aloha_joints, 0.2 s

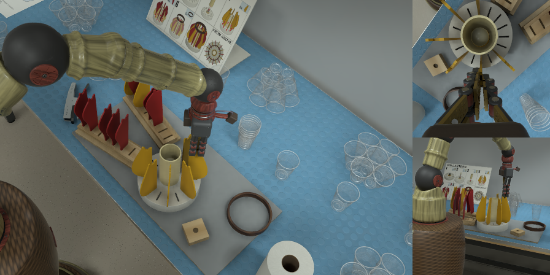R joints 0 21 26 80 0 53 -153, 662 2 1054, -1 -1 -100, 45 89 -1, 3. Torso joints 291. Base. Camera 293 -598 2096, 32 49 -81, 90 -44 9
[-0.003, 0.372, 0.454, 1.395, -0.006, 0.927, -2.671, 0.02, 0.291, 0.000, 0.000, 0.000]

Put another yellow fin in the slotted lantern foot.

[-0.005, 0.376, 0.459, 1.396, -0.007, 0.916, -2.670, 0.00, 0.291, 0.000, 0.000, 0.000]
